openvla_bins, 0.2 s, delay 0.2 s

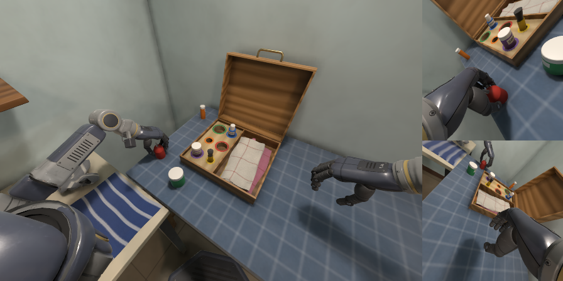R 302 135 383, 0 70 72, -69 -52 51, 41, tips 15 19 124, 21 75 125, 4 75 125, -13 75 122, -27 78 109. L -225 40 645, 0 70 72, -79 44 -43, 36, tips 15 -20 124, 21 -71 126, 4 -70 125, -13 -65 121, -28 -90 109. Base. Head 11 46. Camera 532, 0 -70 -72

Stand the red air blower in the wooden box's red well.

128 128 128 128 128 128 110 128 128 128 128 128 128 128 128 128 128 128 128 128 128 128 129 118 119 128 127 127 51 128 127 128 128 129 127 127 129 128 128 128 128 128 128 128 128 128 128 128 128
